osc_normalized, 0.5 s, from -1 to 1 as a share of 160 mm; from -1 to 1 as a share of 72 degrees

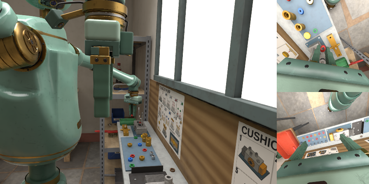R 276 -401 414, 0 0 -100, 0 100 0, 110. L 392 445 148, 0 0 -100, -77 64 0, 17. Base. Camera 299 -715 480, 11 98 -16, 99 -10 3

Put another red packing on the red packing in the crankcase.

[0.000, 0.000, 0.000, 0.000, 0.000, 0.000, -1.00, 0.352, 0.351, -0.028, 0.002, 0.002, -0.030, 0.72, 0.000, 0.000, 0.000]
